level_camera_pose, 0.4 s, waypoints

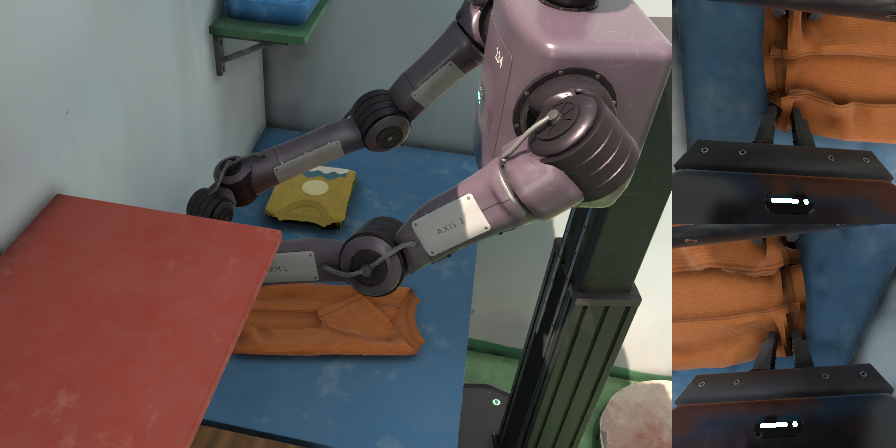R -208 969 956, 0 100 0, -100 0 1, 20. L -210 970 844, 0 100 0, 100 0 0, 19. Base. Camera 987, 1 64 77, 100 -2 0
R448742489500600500400500501020 L447743461500600500600500500019 B500500500

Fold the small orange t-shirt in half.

R449743489500600500400500502019 L449744461500600500600500500019
